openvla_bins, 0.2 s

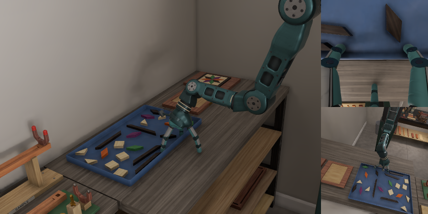R 85 152 1459, 5 90 44, 90 -23 38, 148, tips 0 -84 152, 73 42 153, -73 42 153. Base. Camera 791, -5 -90 -43

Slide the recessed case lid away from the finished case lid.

128 131 129 128 128 128 255 128 128 128 128 128 128 128 128 128 128 128 128
